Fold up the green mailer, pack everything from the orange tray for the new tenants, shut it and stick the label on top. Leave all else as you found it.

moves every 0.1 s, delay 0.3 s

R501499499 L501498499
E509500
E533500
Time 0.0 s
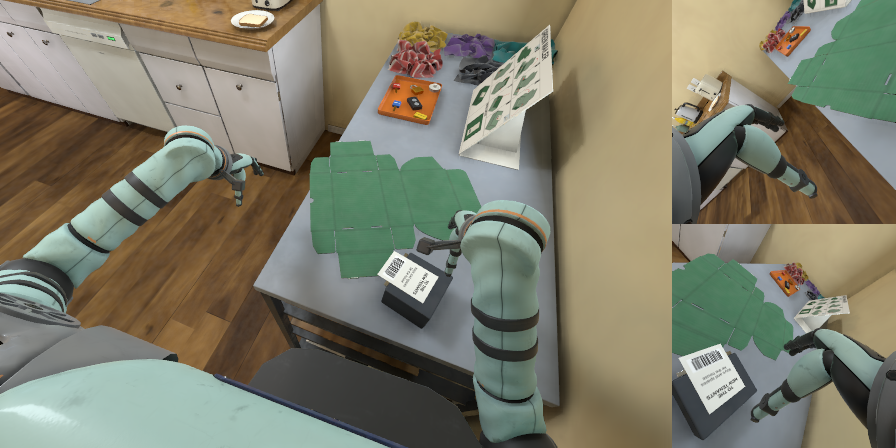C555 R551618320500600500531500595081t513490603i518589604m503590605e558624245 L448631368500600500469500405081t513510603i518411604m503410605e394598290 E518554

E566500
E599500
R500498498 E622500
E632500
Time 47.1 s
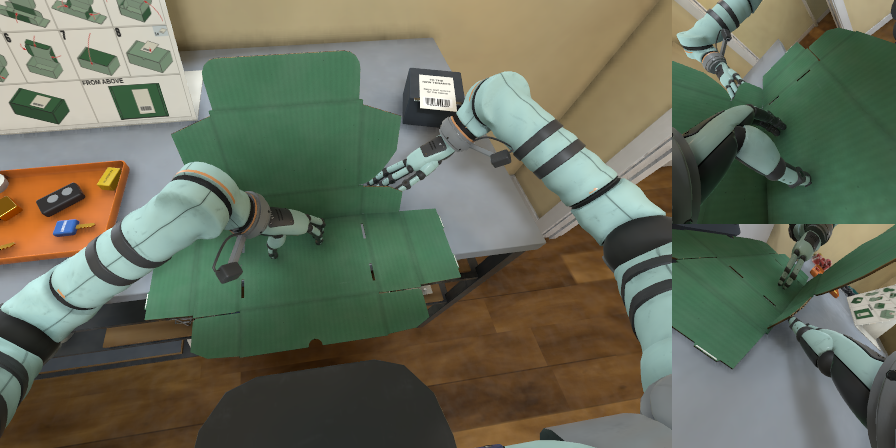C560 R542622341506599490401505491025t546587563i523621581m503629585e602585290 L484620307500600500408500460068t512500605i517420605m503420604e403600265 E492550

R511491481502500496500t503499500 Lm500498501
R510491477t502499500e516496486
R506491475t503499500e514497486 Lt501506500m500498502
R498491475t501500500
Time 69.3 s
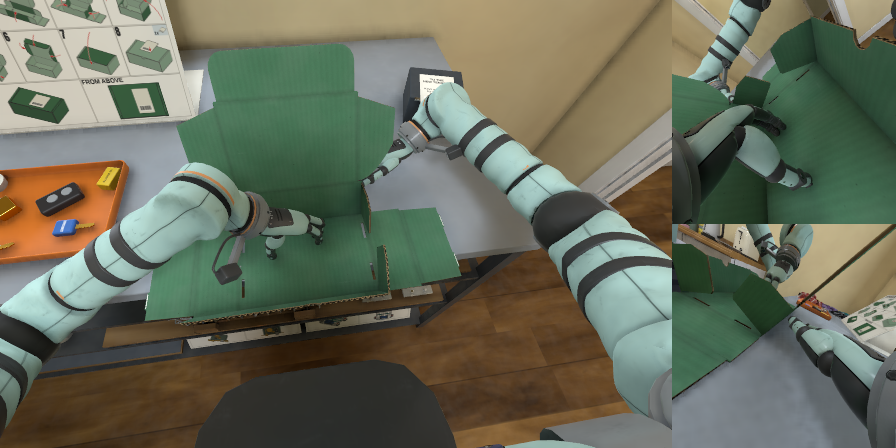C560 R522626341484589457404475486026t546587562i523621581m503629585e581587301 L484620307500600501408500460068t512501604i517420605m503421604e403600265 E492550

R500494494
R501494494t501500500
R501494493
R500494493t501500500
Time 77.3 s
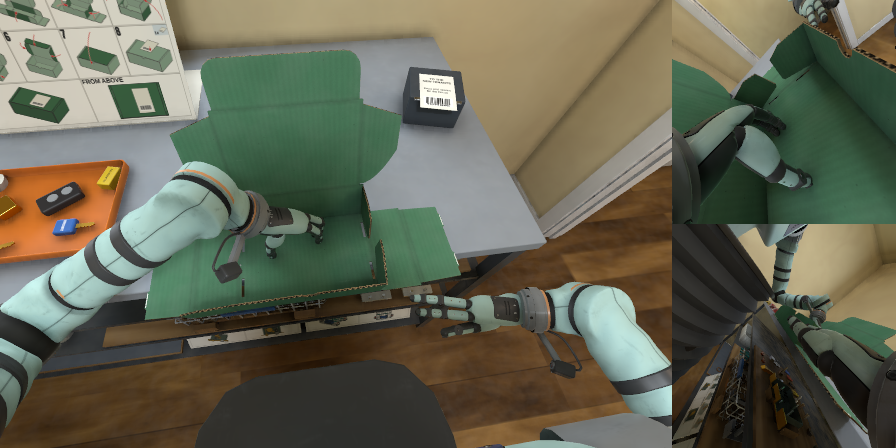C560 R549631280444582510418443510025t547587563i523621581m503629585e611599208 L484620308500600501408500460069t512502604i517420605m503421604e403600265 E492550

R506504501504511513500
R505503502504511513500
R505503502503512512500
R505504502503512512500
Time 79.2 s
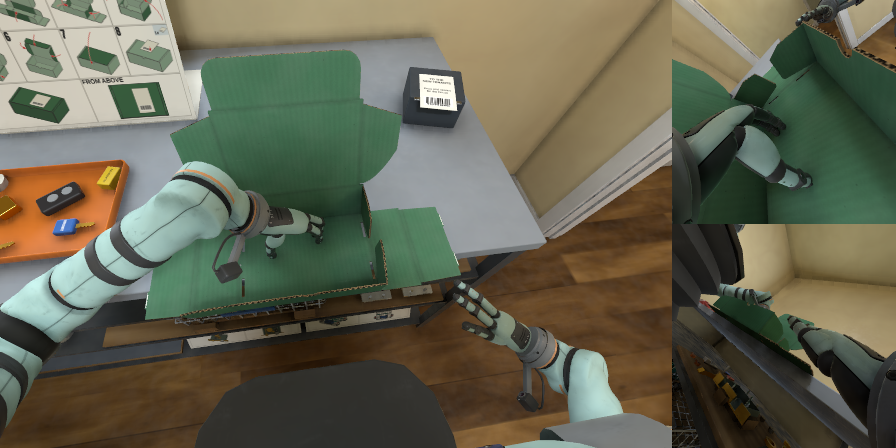C560 R555634283426550545457413526025t547587563i523621581m503629585e587608193 L484620308500600501408500460069t512502604i517420605m503421604e403600265 E492550

Rt465422535i497476515m500469515
Rt451436520i498483509m500478508
Rt462461506i499491504m500487502
Rt482480497
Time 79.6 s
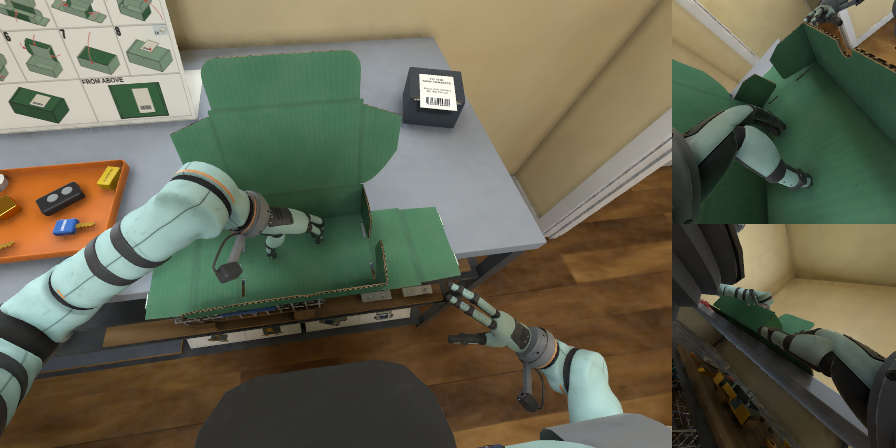C560 R555634283426550545457413526043t564556584i520607595m503615598e587608193 L484620308500600501408500460069t512502604i517420605m503421604e403600265 E492550

Rt492491498
R500500501t494505500i500491502m500493500
R499503502t495513500i500485501m500488500
R499505502t497515501i500485501m500488500
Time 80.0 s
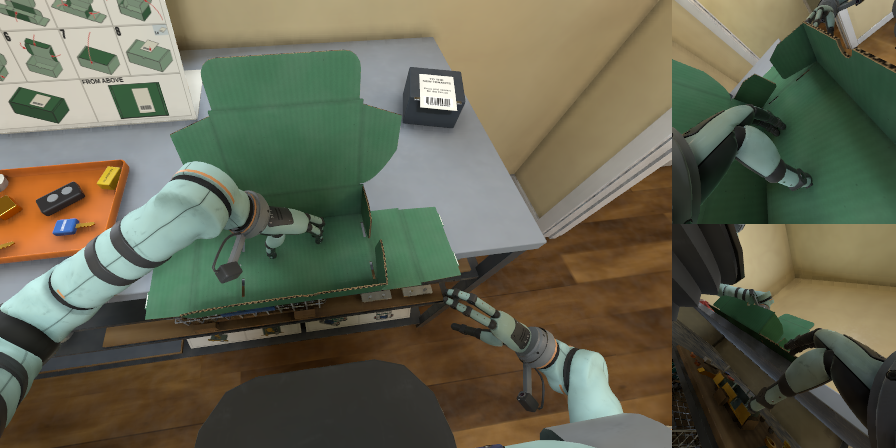C560 R555634283426550545457413526081t518493604i518590604m503590605e587608193 L484620308500600501408500460069t512502604i517420605m503421604e403600265 E492550

R500505502t499511500i500489500m500488500
R500505502t500505500i500496500m500488500
R499505502t500505500i500496500m500495500
R499505502t500504500i500496500m500495500
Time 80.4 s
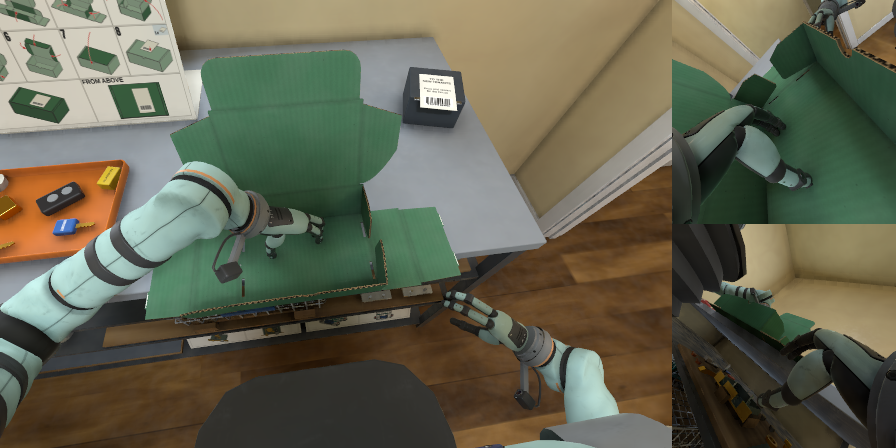C560 R555636284426550545457413526061t513504605i518575605m503579605e587609194 L484620308500600501408500460069t512502604i517420605m503421604e403600265 E492550

R500505503t500505500i500497500m500499500
R500505503t501516498i500490499m500495499
R499505502t500502500i500498500m500499500
R499505502t500497500i500501500m500499500
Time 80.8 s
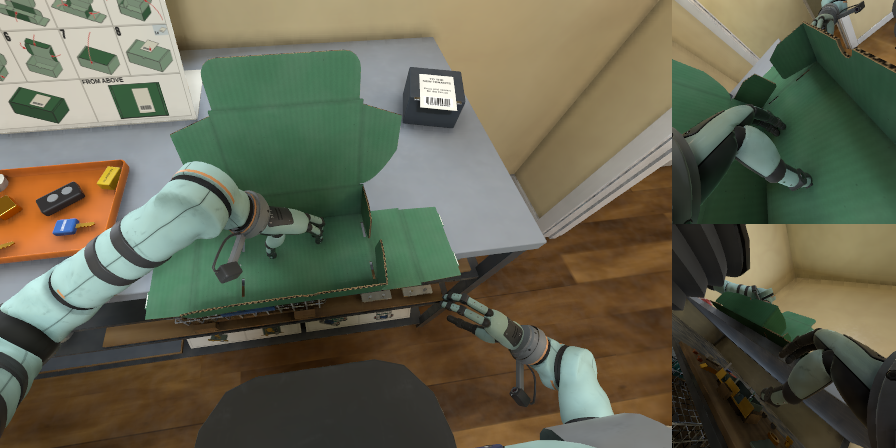C560 R555639285426550545458413526048t513509605i518569605m503570605e586610196 L484620308500600501408500460069t512502604i517420605m503421604e403600265 E492550

R500506502
R499504506
R497501514
R496499519
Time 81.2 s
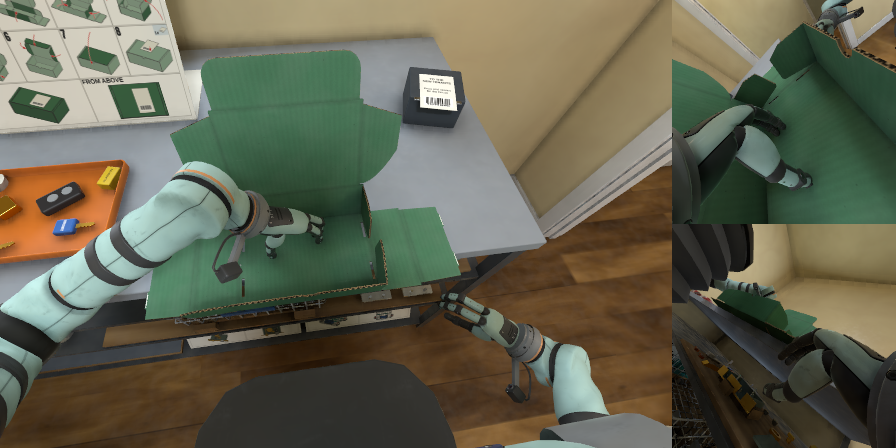C560 R555642286426550545457413526042t513513604i518567605m503568605e586611198 L484620308500600501408500460069t512502604i517420605m503421604e403600265 E492550

R496498520
R499492516
R504481508
R506473502500499500500
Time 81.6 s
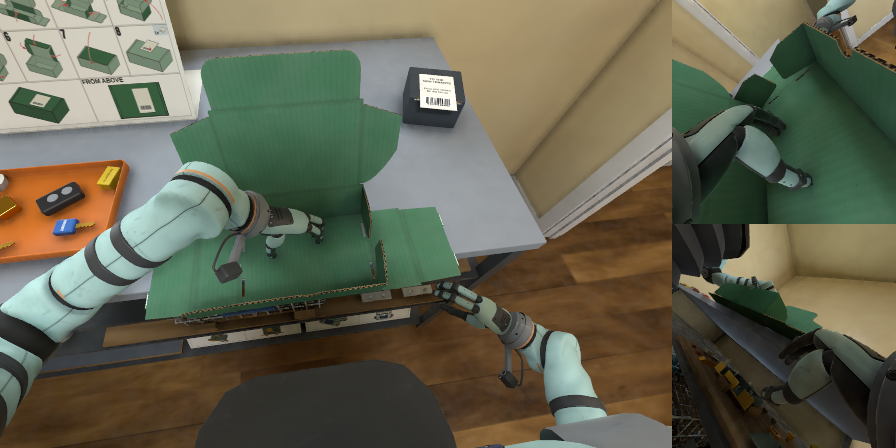C560 R554643292426550545458413526045t513510604i518568605m503568605e586614203 L484620308500600501408500460069t512502604i517420605m503421604e403600265 E492550

R504471500500498500500
R502471501500496500500
R499470502501494500500
R496470503501493500500
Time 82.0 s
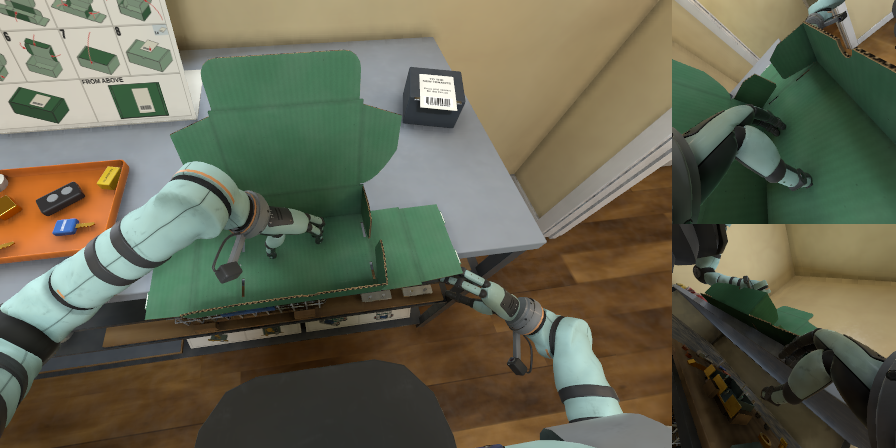C560 R555634296426550544457414526045t513510604i518568605m503568605e589613205 L484620308500600501408500460069t512502604i517420605m503421604e403600265 E492550

R492471503500492500500
R489472503500490499500
R487473503499488499500
R485475504499487498500
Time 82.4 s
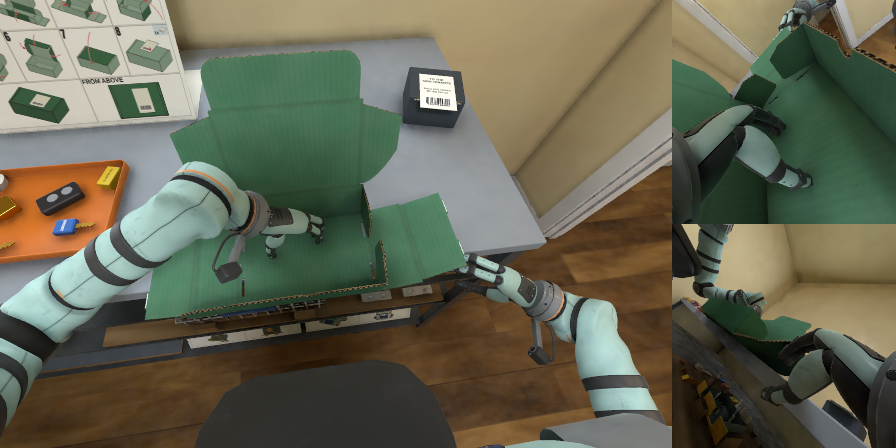C560 R554622296422551537454414521045t513510604i518568605m503567605e596610206 L484620308500600501408500460069t512502604i517420605m503421604e403600265 E492550

R483476505500487498500m500501501
R481478506500487498500
R478480506499486497500m500502500
R476482507499487496500m500502500
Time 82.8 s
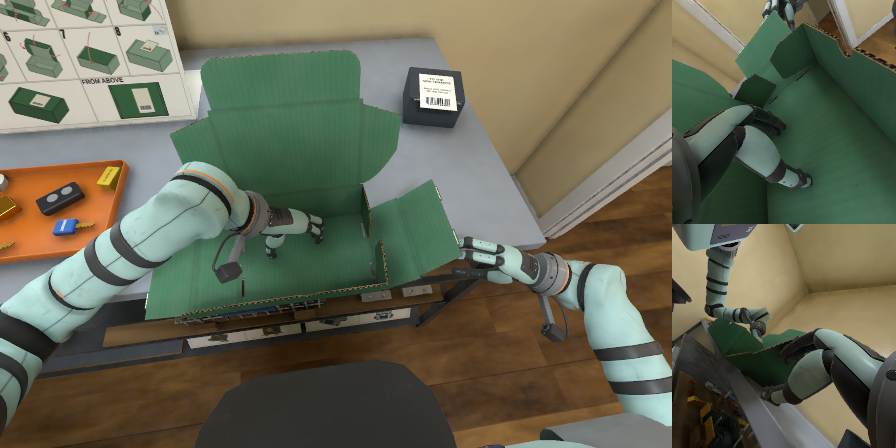C560 R548611298418553522448415513045t513510604i518568605m504567605e605608215 L484620308500600501408500460069t512502604i517420605m503421604e403600265 E492550

R475484507500490495500e510493536
R473485505500493493500
R472487504500495492500
R472490503500497492500
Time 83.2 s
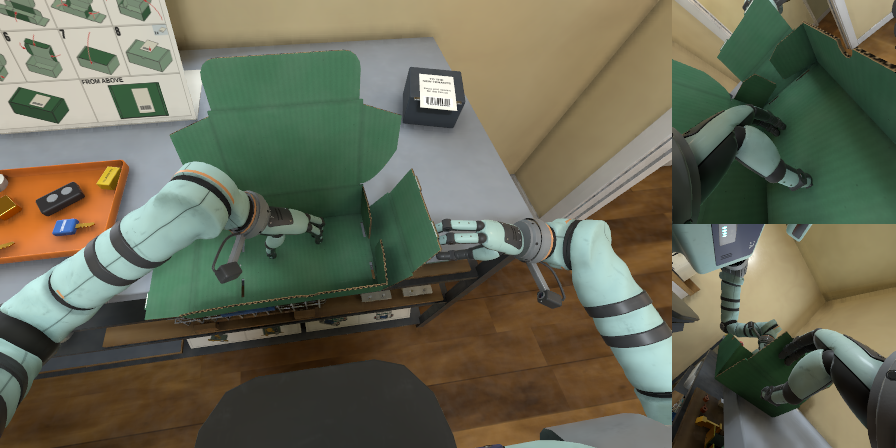C560 R540604300418557506443418504045t513510604i518568605m504568605e611606231 L484620308500600501408500460069t512502604i517420605m503421604e403600265 E492550

R472493501500499491500m500499500
R474496500500500488500
R478499498501501485500
R484502497501501482500i500502500
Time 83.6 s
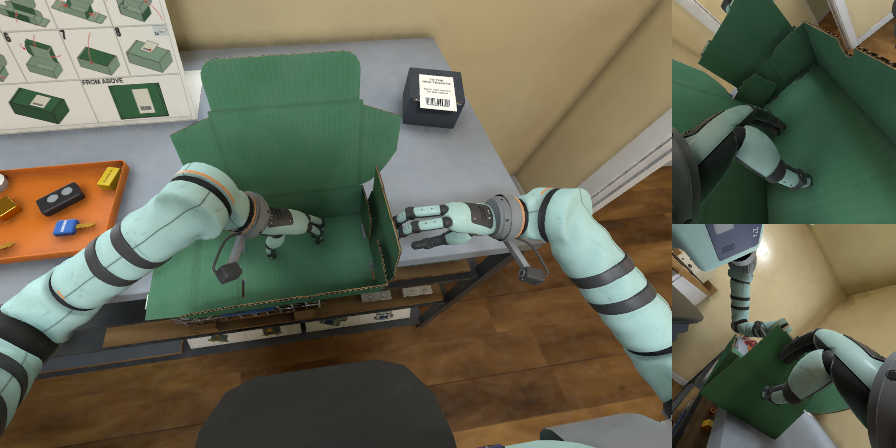C560 R527599302426567499433426499045t513510604i518567605m504569606e613603245 L484620308500600501408500460069t512502604i517420605m503421604e403600265 E492550

R489506498500500482500
R495508499500500483500i500502500
R501509500500500485500
R504510501501500488500
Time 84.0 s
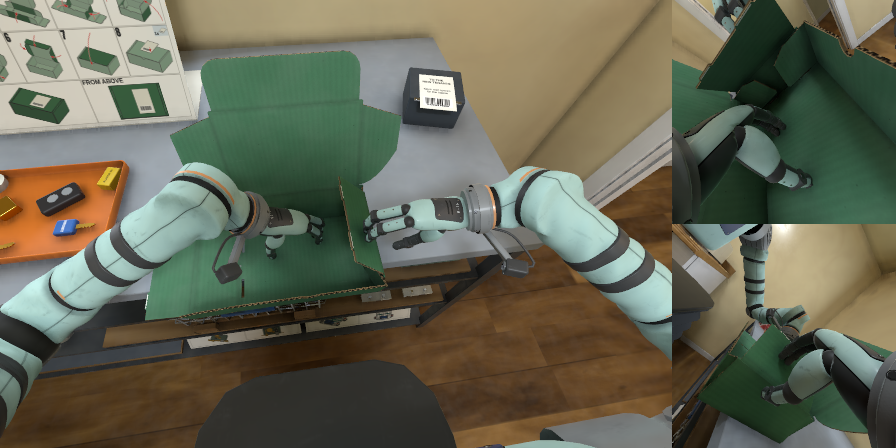C560 R519600301444583500417444499046t513510604i518568605m504568606e616596258 L484620308500600501408500460069t512502604i517420605m503421604e403600265 E492550

R505511501501500491500i500497500
R503513501500500493500m500496500
R498515500499500494500i500496500m500493499
R496519500i500495500m500491500
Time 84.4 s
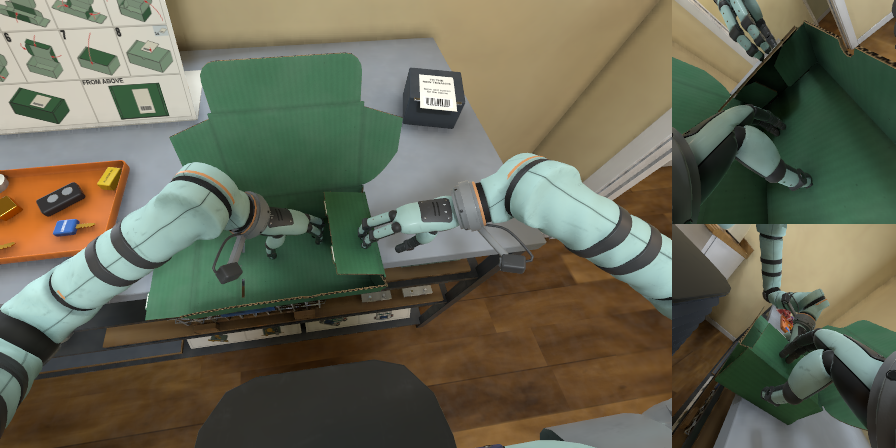C560 R520604301462592500408462499049t513510604i518571605m504573605e618588266 L484620308500600501408500460069t512502604i517420605m503421604e403600265 E492550

R494525500500500498500i500495501m500490500
R494528500500500498500i500495501m500490501
R499499502499500499500t500498500i500496501m500492502 L498500502
Ri501493501m501491504 L498500502
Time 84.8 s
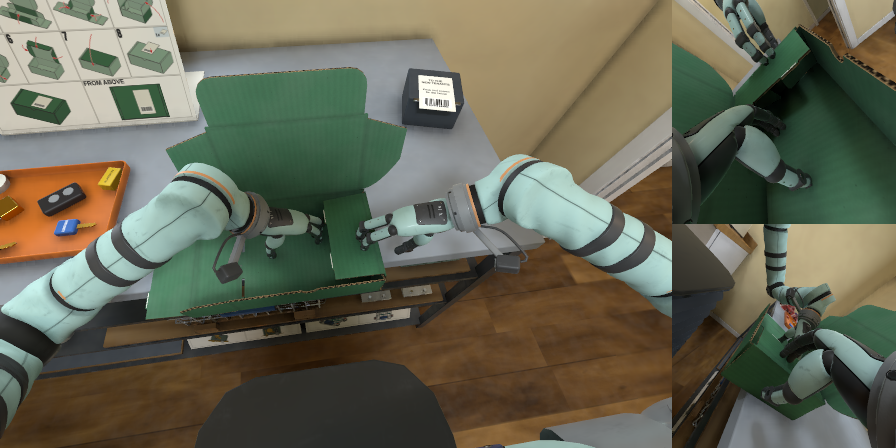C560 R520607302463593500407463499050t513510604i517571604m503573604e618587268 L484620308500600501409500460069t512502604i517420605m502421604e402601266 E492550

Rm500493502 L499500501500500500500
Ri500501500
Lt499500500
R500502500500500498500m500496501
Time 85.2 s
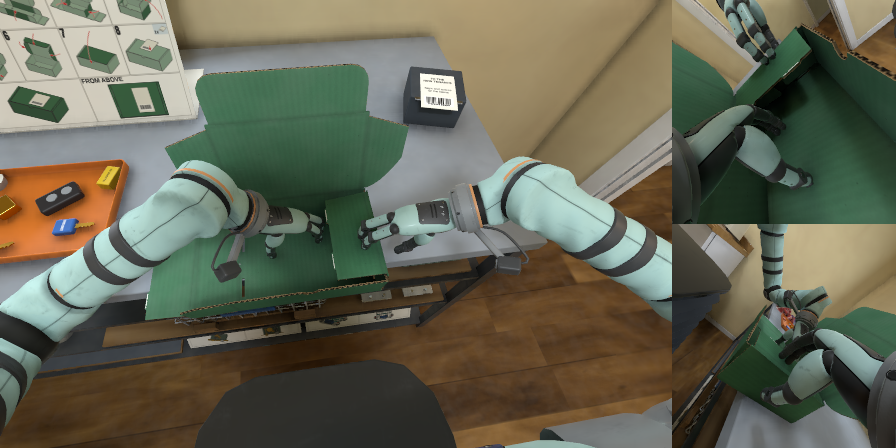C560 R520605301461592500408461499047t513509604i518568606m504569605e619588265 L484620307501600500408501460069t514501604i517420605m504420604e403600265 E492550

R502500500500500497500i500501500 L500504500
R505498499499500496500i500501500m500497500 L500508500
R507497500499500496500 L499509499
R508498500500499497500
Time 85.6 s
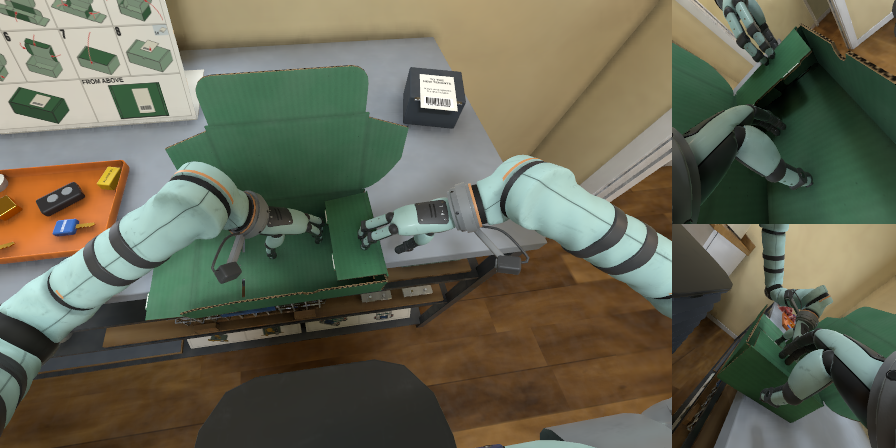C560 R520605301463593501407463499049t513508604i518569605m504569606e618587266 L484620308500600501409501460069t513501604i517420605m503420605e403600265 E492550

R505499500
R501500500499500499500m500499500
R500502500
R501503500m500500499
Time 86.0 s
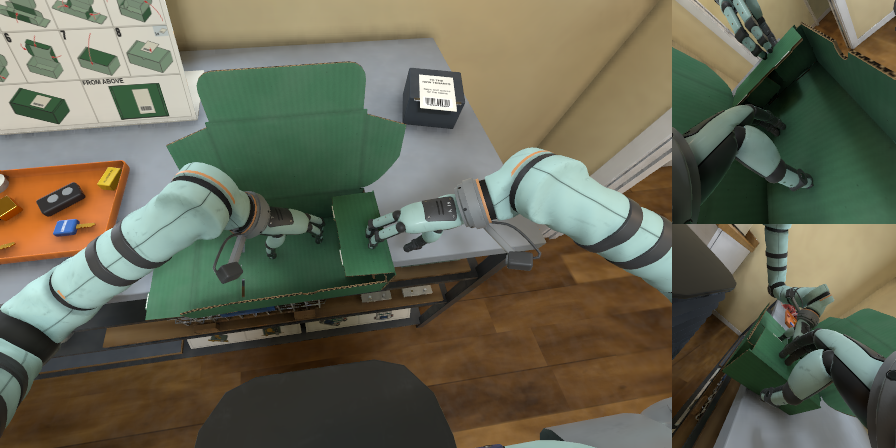C560 R523604302467594500406467499048t513508604i518570605m503568606e620583267 L484620308500600501409501459070t513502604i517420605m503421604e403600265 E492550

R501504500
R500505501m501499500
R497504500
R494504499
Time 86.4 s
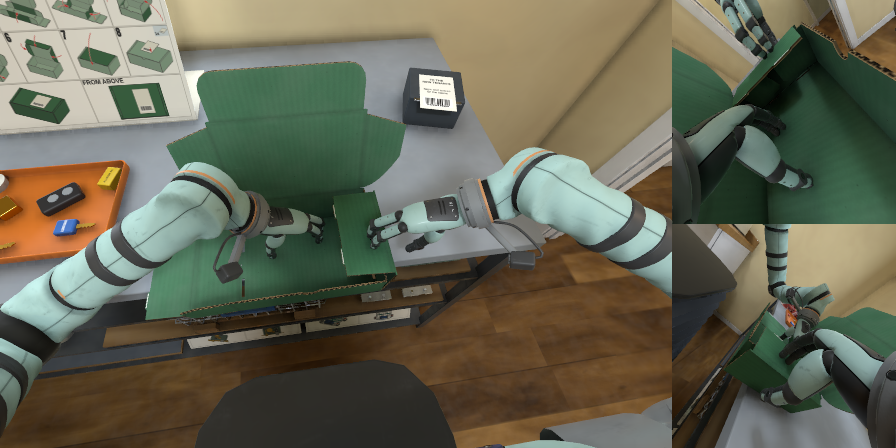C560 R524605302467594500406467499049t513508604i518570605m503570605e621583267 L484620308500600501409500459070t513502604i517420605m503421604e403600265 E492550

R493503499
R492502499m500496501
R491503499
R490504499
